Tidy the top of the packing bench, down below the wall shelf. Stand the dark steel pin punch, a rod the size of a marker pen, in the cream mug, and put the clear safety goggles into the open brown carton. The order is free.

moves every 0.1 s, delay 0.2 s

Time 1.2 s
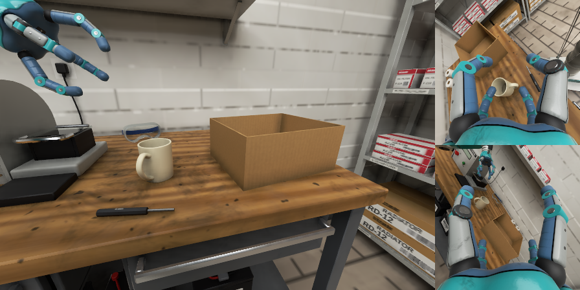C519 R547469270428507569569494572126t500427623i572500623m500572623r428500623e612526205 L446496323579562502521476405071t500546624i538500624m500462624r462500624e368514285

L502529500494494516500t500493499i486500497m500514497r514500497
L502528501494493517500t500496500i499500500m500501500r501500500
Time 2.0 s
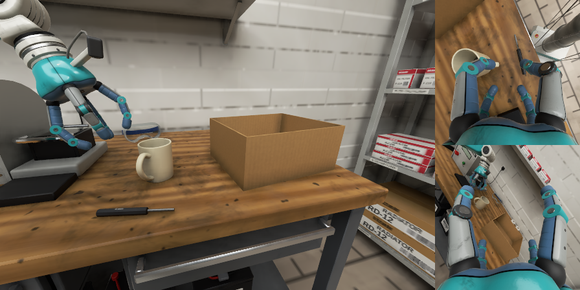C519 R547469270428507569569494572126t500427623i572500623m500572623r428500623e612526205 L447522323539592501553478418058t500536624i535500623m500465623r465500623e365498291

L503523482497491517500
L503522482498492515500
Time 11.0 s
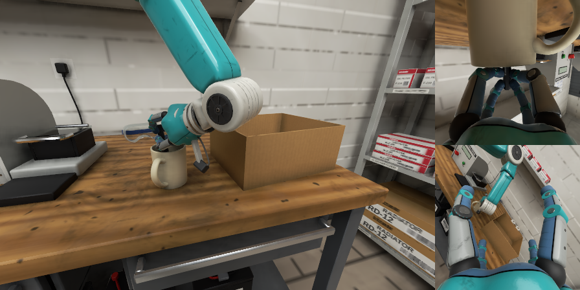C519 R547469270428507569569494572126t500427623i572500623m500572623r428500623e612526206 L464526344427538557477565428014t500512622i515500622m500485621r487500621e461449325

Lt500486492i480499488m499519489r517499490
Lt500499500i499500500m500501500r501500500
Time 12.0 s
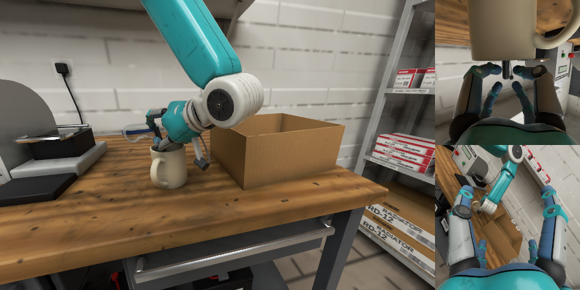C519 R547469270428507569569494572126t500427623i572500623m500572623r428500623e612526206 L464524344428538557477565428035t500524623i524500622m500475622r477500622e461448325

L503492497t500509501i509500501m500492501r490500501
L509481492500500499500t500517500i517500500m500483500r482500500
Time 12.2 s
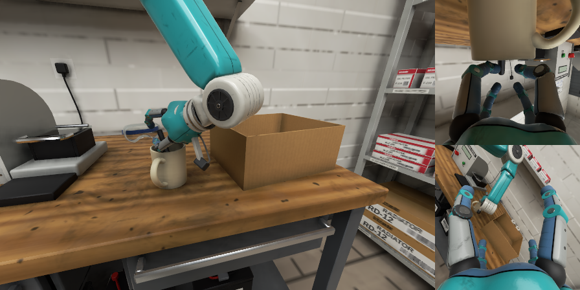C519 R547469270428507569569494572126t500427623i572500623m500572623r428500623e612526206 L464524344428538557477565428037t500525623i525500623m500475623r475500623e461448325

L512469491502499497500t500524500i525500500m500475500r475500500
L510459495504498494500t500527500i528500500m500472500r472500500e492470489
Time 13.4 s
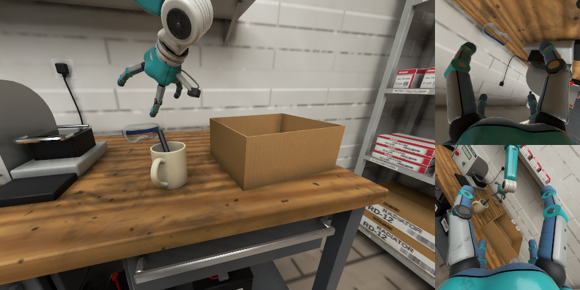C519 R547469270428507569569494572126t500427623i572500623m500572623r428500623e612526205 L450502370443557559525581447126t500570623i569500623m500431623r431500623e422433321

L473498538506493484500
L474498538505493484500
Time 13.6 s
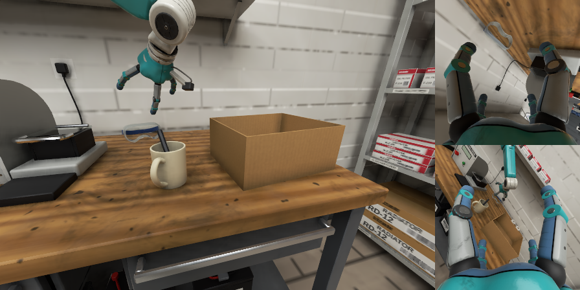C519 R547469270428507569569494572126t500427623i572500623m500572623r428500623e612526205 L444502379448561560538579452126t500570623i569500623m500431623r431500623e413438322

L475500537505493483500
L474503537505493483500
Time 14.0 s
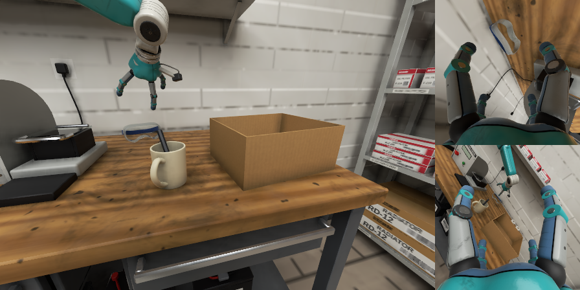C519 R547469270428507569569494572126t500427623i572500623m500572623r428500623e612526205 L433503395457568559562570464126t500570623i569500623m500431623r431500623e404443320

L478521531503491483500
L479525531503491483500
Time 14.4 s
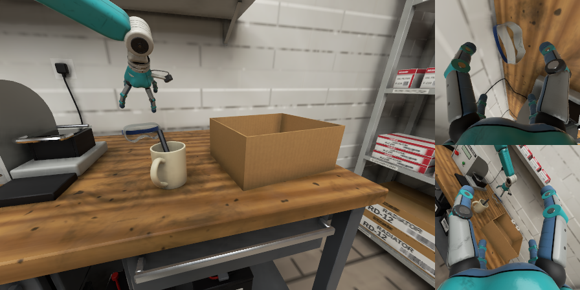C519 R547469270428507569569494572126t500427623i572500623m500572623r428500623e612526205 L423512410467575558581554477126t500570623i569500623m500431623r431500623e402450323

L484525525502493488500
L488520519501494490500
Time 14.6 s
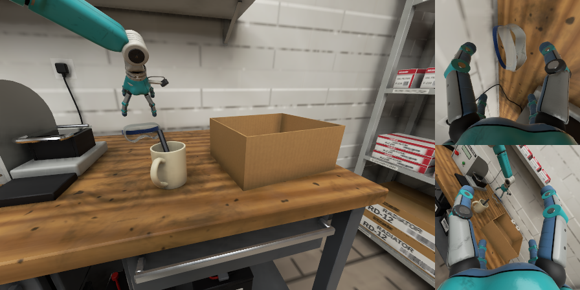C519 R547469270428507569569494572126t500427623i572500623m500572623r428500623e612526205 L419518416472577557588545482126t500570623i569500623m500431623r431500623e403454325

L492513512501497494500
L496505505
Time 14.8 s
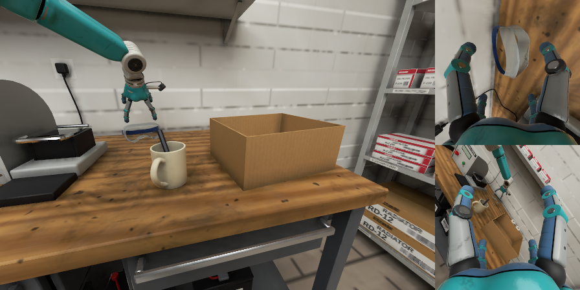C519 R547469270428507569569494572126t500427623i572500623m500572623r428500623e612526205 L416523421475579557591538487126t500570623i569500623m500431623r431500623e405459326

hold
L500498499500500500500
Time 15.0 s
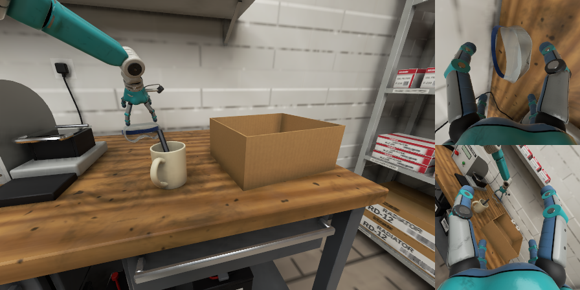C519 R547469270428507569569494572126t500427623i572500623m500572623r428500623e612526205 L415525422476579557592537488126t500570623i569500623m500431623r431500623e406460327

hold
hold
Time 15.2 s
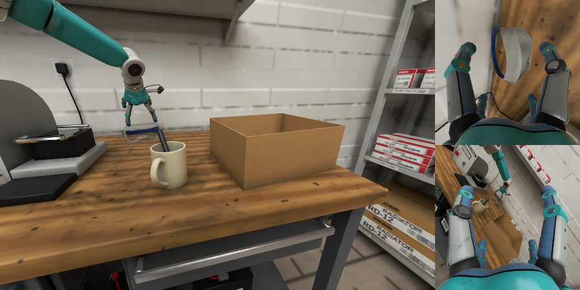C519 R547469270428507569569494572126t500427623i572500623m500572623r428500623e612526205 L415524422476579557592537488126t500570623i569500623m500431623r431500623e406460327

L497507504500501500500
L494517509
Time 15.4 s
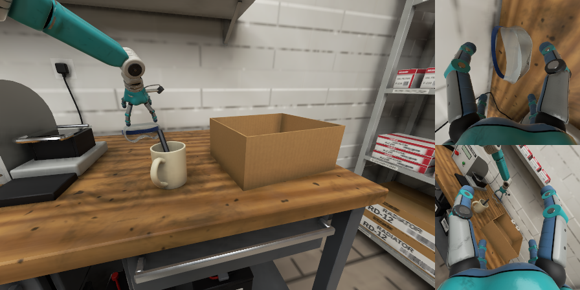C519 R547469270428507569569494572126t500427623i572500623m500572623r428500623e612526205 L415524422476579557592537488126t500570623i569500623m500431623r431500623e406460327

L494524510500501500500
L496525510e514519507
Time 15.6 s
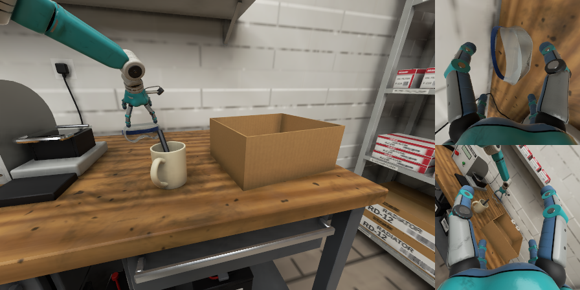C519 R547469270428507569569494572126t500427623i572500623m500572623r428500623e612526206 L414528424476579557592537487126t500570623i569500623m500431623r431500623e407464329

L496525509
L497523508
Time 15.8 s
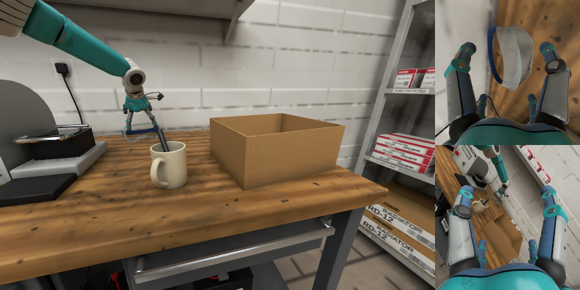C519 R547469270428507569569494572126t500427623i572500623m500572623r428500623e612526205 L413534426477579557592537487126t500570623i569500623m500431623r431500623e410468330

L497518506500500499500
L498513504
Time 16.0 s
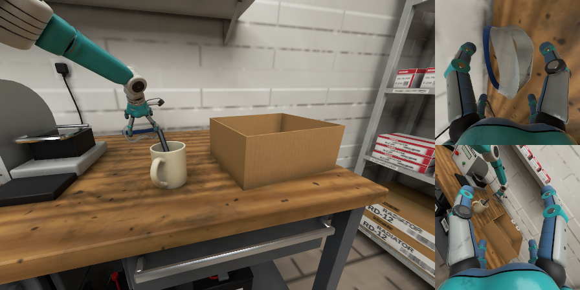C519 R547469270428507569569494572126t500427623i572500623m500572623r428500623e612526206 L412539429477579557592537487126t500570623i569500623m500431623r431500623e413473331

L499506502
hold
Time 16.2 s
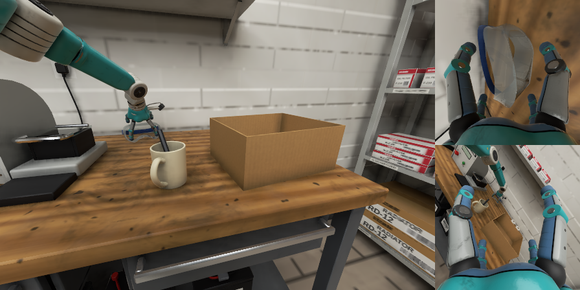C519 R547469270428507569569494572126t500427623i572500623m500572623r428500623e612526205 L412542430477579557592536487126t500570623i569500623m500431623r431500623e415476332

hold
hold
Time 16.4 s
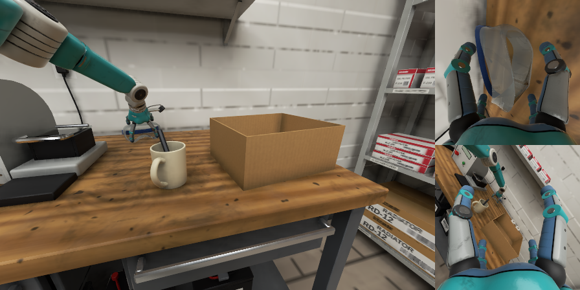C519 R547469270428507569569494572126t500427623i572500623m500572623r428500623e612526206 L412543430477579557592536487126t500570623i569500623m500431623r431500623e415477332

hold
L499500499t500495500i496500500m500504500r504500500
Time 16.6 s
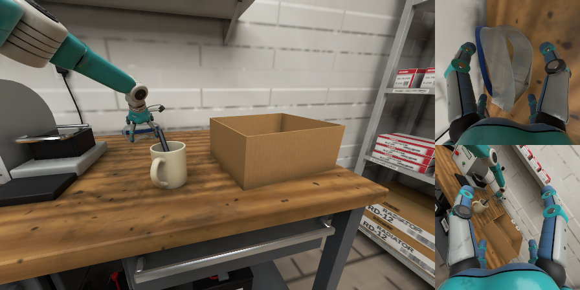C519 R547469270428507569569494572126t500427623i572500623m500572623r428500623e612526206 L412543430477579557592536487126t500570623i569500623m500431623r431500623e415477332

L499501499t500494500i495500500m500505500r505500500
L500502499i495500500m500505500r505500500
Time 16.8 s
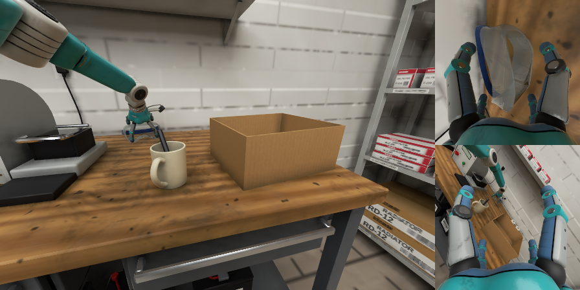C519 R547469270428507569569494572126t500427623i572500623m500572623r428500623e612526206 L412543430477579557592536487125t500569623i569500623m500431623r431500623e415477332

L500502499t500497500i495500500m500505500r505500500
L500502499t500498500i495500500m500505500r505500500
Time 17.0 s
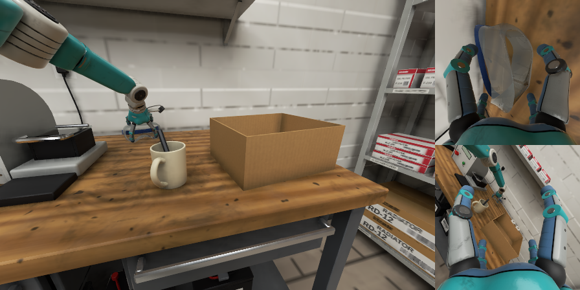C519 R547469270428507569569494572126t500427623i572500623m500572623r428500623e612526206 L412544430477579557592536487116t500565623i565500623m500435623r435500623e415478332

L500501499t500498500i495500500m500505500r505500500
L500501500t500497500i495500500m500505500r505500500
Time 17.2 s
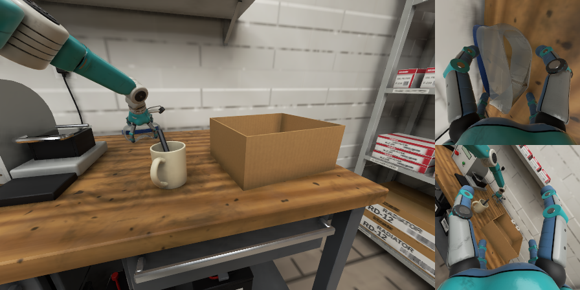C519 R547469270428507569569494572126t500427623i572500623m500572623r428500623e612526206 L412545430477579557592536487112t500563623i562500623m500438623r438500623e416478332

Lt500497500i495500500m500505500r505500500
L500500499t500497500i495500500m500505500r505500500
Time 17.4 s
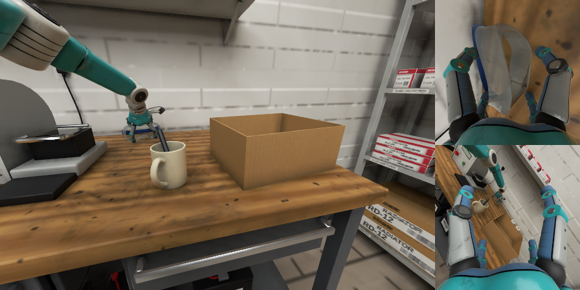C519 R547469270428507569569494572126t500427623i572500623m500572623r428500623e612526206 L412545430477579557592536487108t500562623i560500623m500441623r441500623e416479332

Lt500497500i495500500m500505500r505500500
L499500499t500496500i495500500m500500499r501500500
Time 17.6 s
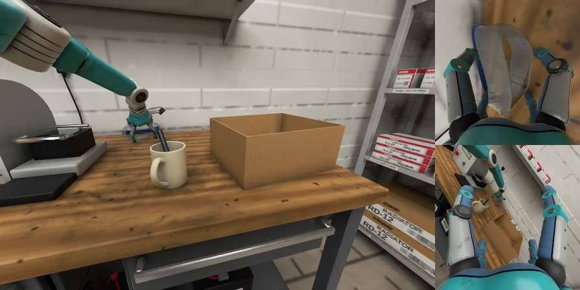C519 R547469270428507569569494572126t500427623i572500623m500572623r428500623e612526206 L412545430477579557592536487103t500560623i557500623m500443623r443500623e416479332

Lt500496500i495500500m500499500r499500500
L500501499t500496500i495500500r499500500
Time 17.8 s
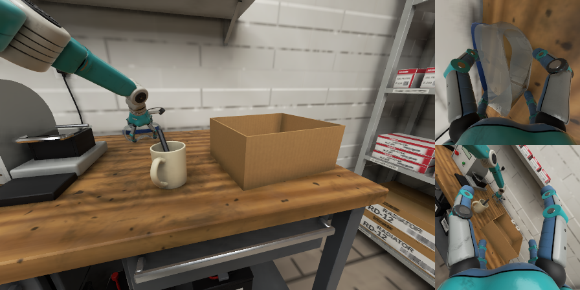C519 R547469270428507569569494572126t500427623i572500623m500572623r428500623e612526206 L412545430477579557592536487100t500558623i555500623m500445623r444500623e416479332

Lt500496500i494500500
Li494500500
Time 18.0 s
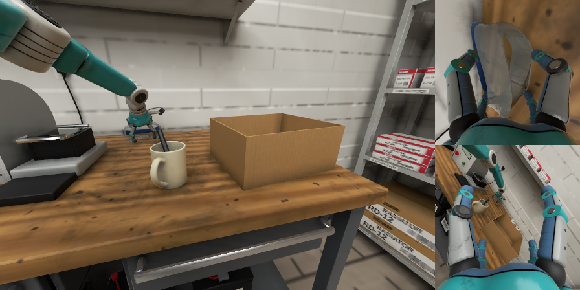C519 R547469270428507569569494572126t500427623i572500623m500572623r428500623e612526206 L412546430477579557592536487099t500555623i553500623m500443623r443500623e416479332

Lt500501500
Li494500500
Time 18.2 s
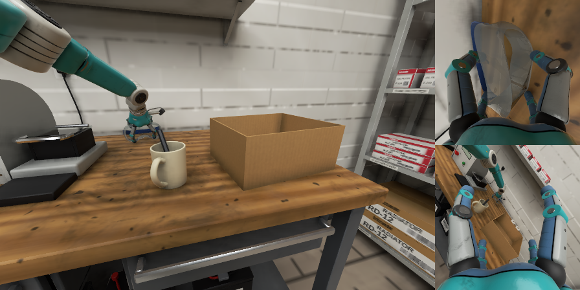C519 R547469270428507569569494572126t500427623i572500623m500572623r428500623e612526206 L412546430477579557592536487098t500554623i551500623m500443623r443500623e416479332

hold
Li494500500
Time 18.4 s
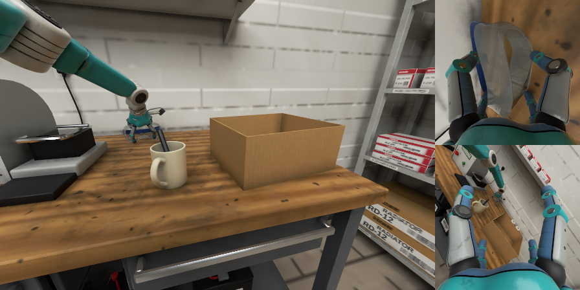C519 R547469270428507569569494572126t500427623i572500623m500572623r428500623e612526206 L412546430477579557592536487099t500555623i550500623m500443623r443500623e416479332

Li495500500
Li495500500
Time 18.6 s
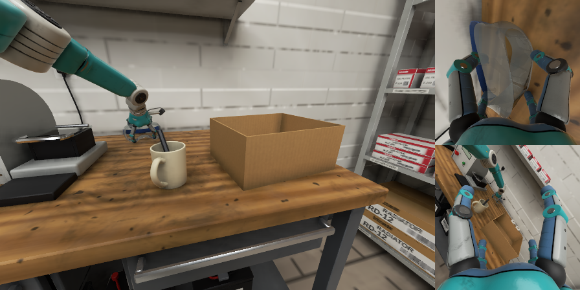C519 R547469270428507569569494572126t500427623i572500623m500572623r428500623e612526206 L412546430477579557592536487099t500556623i548500623m500443623r443500623e416479332

Li495500500
Li495500500
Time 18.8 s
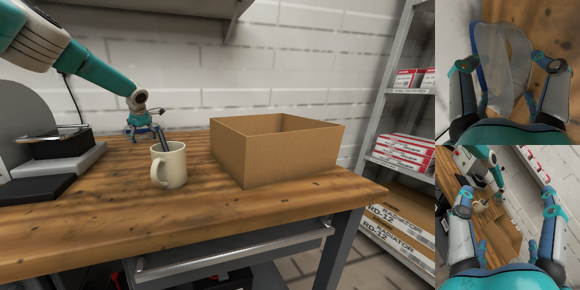C519 R547469270428507569569494572126t500427623i572500623m500572623r428500623e612526206 L412546430477579557592536487100t500556623i546500623m500443623r443500623e416479332

Li495500500
Li495500500
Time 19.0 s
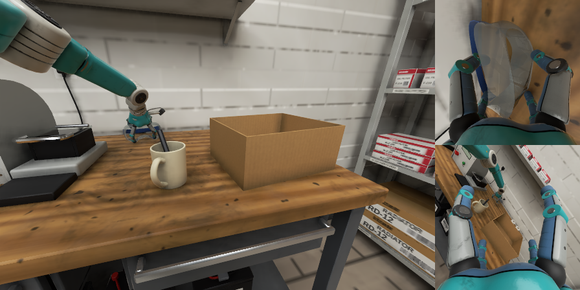C519 R547469270428507569569494572126t500427623i572500623m500572623r428500623e612526206 L412546430477579557592536487100t500556623i545500623m500443623r443500623e416479332

Li499500500
Lt500486500i484500498m500518500r519500500
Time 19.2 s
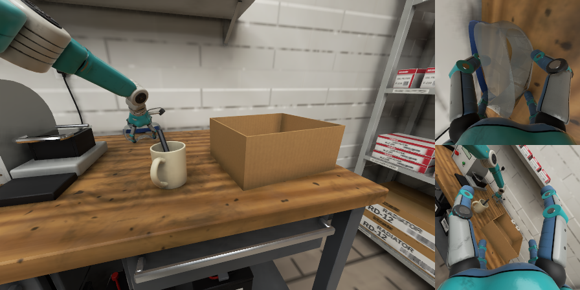C519 R547469270428507569569494572126t500427623i572500623m500572623r428500623e612526206 L412546430477579557592536487100t500556623i543500623m500443623r443500623e416479332

Lt500473497i468500490m500536495r537500495
Lt500464493i457500482m500548488r549500488
Li465500485m500537491
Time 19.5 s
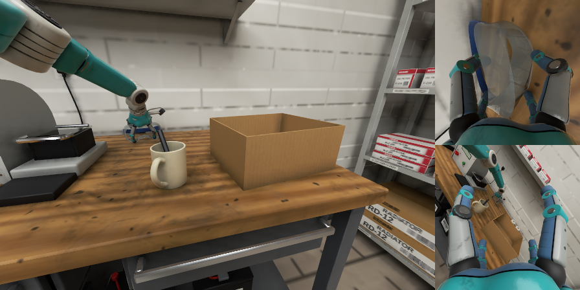C519 R547469270428507569569494572126t500427623i572500623m500572623r428500623e612526206 L412546430477579557592536487092t500553623i540500622m500448623r445500623e416479332

Lt500465487i469500485m500530488r543500481
L500498499t500464487i471501487r544501481
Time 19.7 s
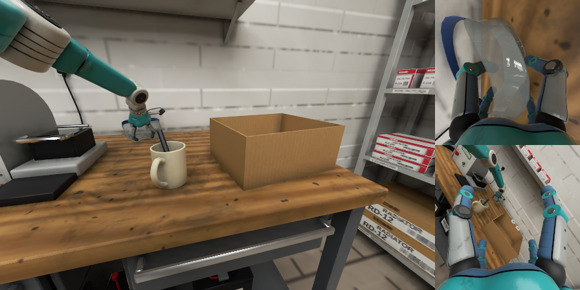C519 R547469270428507569569494572126t500427623i572500623m500572623r428500623e612526206 L412546430477579557592536487064t500544623i525500619m500467621r458500623e416479332

L500490496500501500500i471501486r544502481
L502480491499502501500t500466488i471502485m499528488r543502481
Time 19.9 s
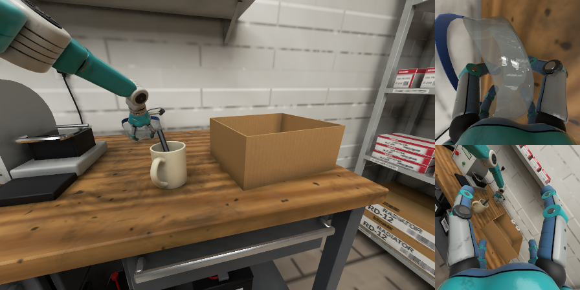C519 R547469270428507569569494572126t500427623i572500623m500572623r428500623e612526206 L412546430477579557592536487063t500543623i524500619m500467621r458500623e416479332

L509469485497505502500i471503485m499528489r543503482
L517465481495508502500i471503485m499528489r543503482e486465493
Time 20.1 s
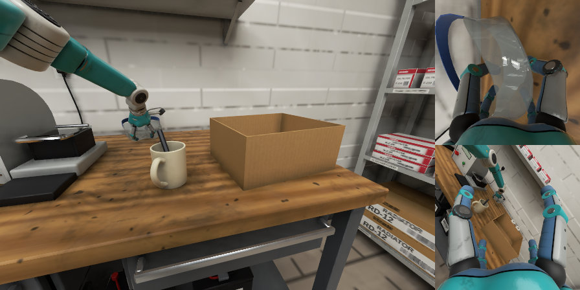C519 R547469270428507569569494572126t500427623i572500623m500572623r428500623e612526205 L412544429477579557592536486063t500543623i524500620m500467621r458500623e413474331

L525464480493511503500i472504485m498528489r543504482
L533465479491513504500i472504484m498528488r543504481
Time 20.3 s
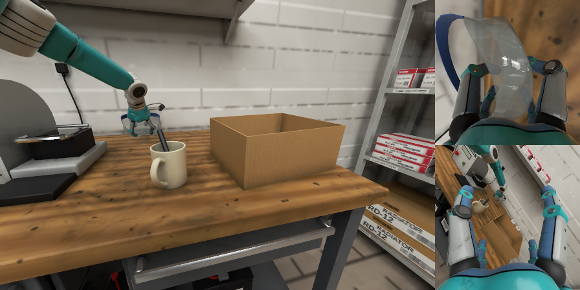C519 R547469270428507569569494572126t500427623i572500623m500572623r428500623e612526206 L415537425479580556591538480063t500543623i524500620m500467622r458500623e410467330

L537466479490515504500i472505485m498528488r543505481
L537468480490515504500i472505485m497528488r543505481
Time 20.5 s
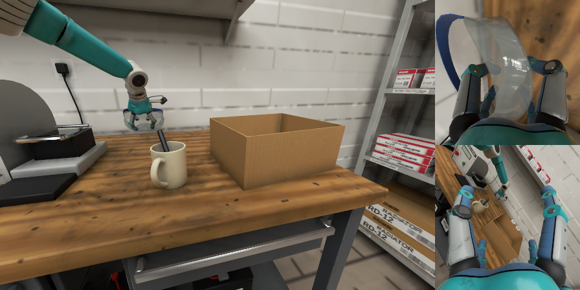C519 R547469270428507569569494572126t500427623i572500623m500572623r428500623e612526205 L421530421482583553587538470063t500543623i523500620m500467622r458500623e409461328

L538469481491515504500i472505485m497527488r543506481
L538470481491515503500i472506485m497527489r543506481e511483499
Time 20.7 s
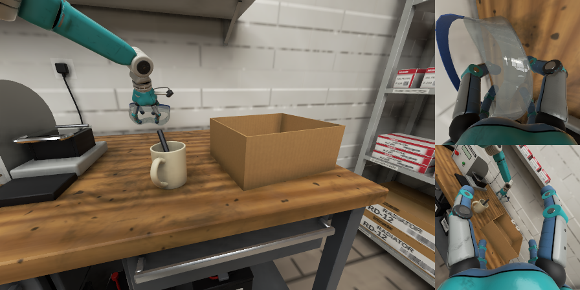C519 R547469270428507569569494572126t500427623i572500623m500572623r428500623e612526205 L430524416485586548582538458063t500543623i523500620m500467622r458500623e409457328

L538470480491516503500i472506485m497527489r543506481
L539473479491516503500i473506486m497526489r543506481
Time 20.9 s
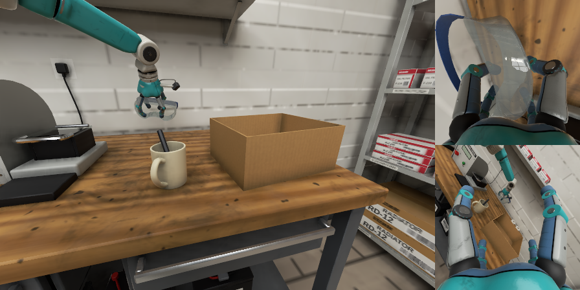C519 R547469270428507569569494572126t500427623i572500623m500572623r428500623e612526205 L438517412488589544576537446063t500543623i523500620m500467622r458500623e411454327

L541479479492516502500i473507486m497526489r543507481
L541485479492516501500i473507486m496526490r543507481
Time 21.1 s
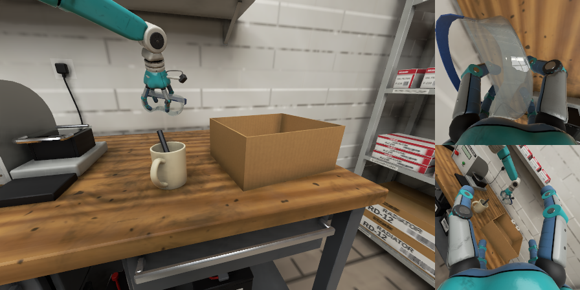C519 R547469270428507569569494572126t500427623i572500623m500572623r428500623e612526205 L447512408491591539567535435063t500543623i523500620m500467622r458500623e414451328

L544490477492517501500i473507486m496525490r543507481e520494502
L544494476492517501500i474508486m496525490r543507481e522495502
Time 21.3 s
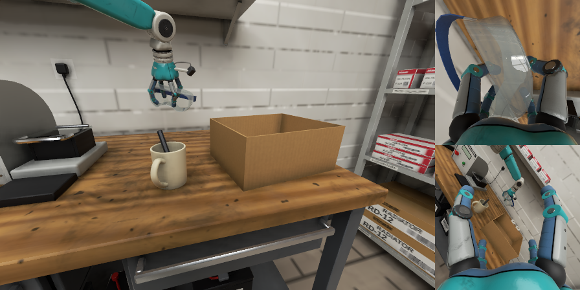C519 R547469270428507569569494572126t500427623i572500623m500572623r428500623e612526205 L456508404494594535558531425063t500543623i523500620m500467622r458500623e417450328

L545496476493517501500i474508487m496525490r543508481
L545497476493516500500i474508487m496524491r543508481
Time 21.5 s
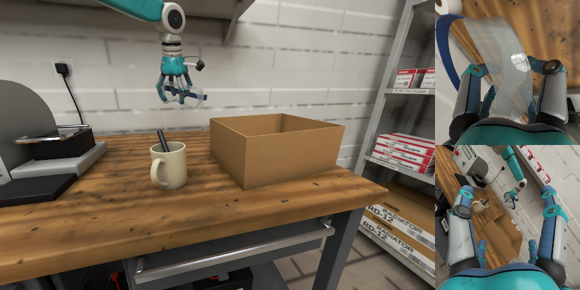C519 R547469270428507569569494572126t500427623i572500623m500572623r428500623e612526206 L466506399498595530548527416063t500543623i523500620m500467622r458500623e422448328

L545498476493516499500i474508487m496524491r543508481
L545498476494517499500i474509487m496524491r543508481
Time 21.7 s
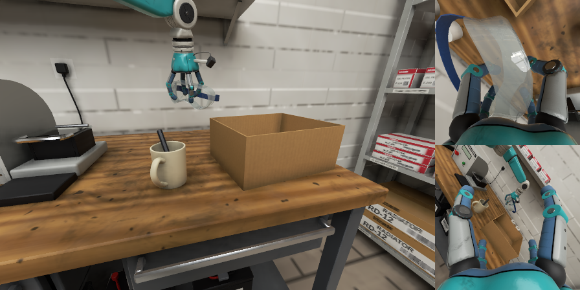C519 R547469270428507569569494572126t500427623i572500623m500572623r428500623e612526206 L476506394501597525536523410063t500543623i523500620m500467622r458500623e427449329

L545498475494518499500i475509488m495523491r543509481e527502501
L545498476494517498500i475509488m495523491r543509481e529502500
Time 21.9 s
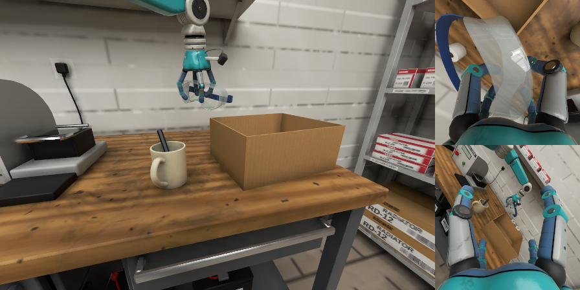C519 R547469270428507569569494572126t500427623i572500623m500572623r428500623e612526206 L486506389504598519525518405063t500543623i524500620m500467622r458500623e432449330

L546498476494517497500i475510488m495523492r543509481e530505500
L545499476495517497500i475510488m495522492r543509481e530506499
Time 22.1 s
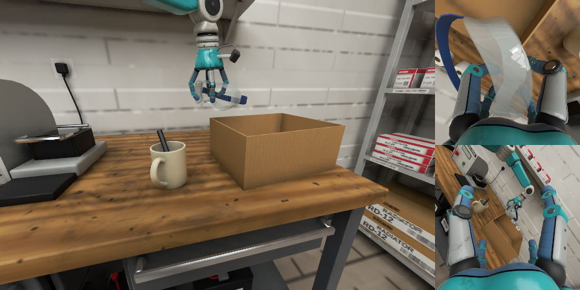C519 R547469270428507569569494572126t500427623i572500623m500572623r428500623e612526206 L496505384507599515512514402063t500543623i524500620m500467622r458500623e439450330

L543500477495517497500i475510488m495522492r543510480
L538500479496515497500i476510488m495522492r543510480
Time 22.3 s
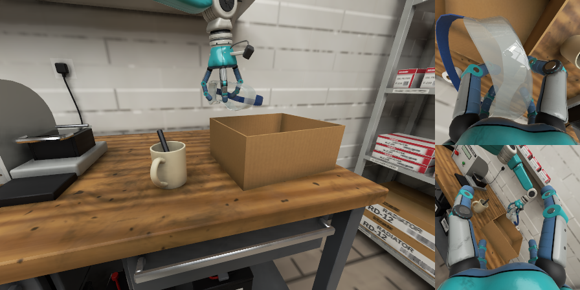C519 R547469270428507569569494572126t500427623i572500623m500572623r428500623e612526205 L506506379511599509500509400063t500543623i524500621m500467622r458500623e445451330

L530504483497512498500i476511488m494521492r543510480
L520506488498508498500i476511489m494521493r542510481
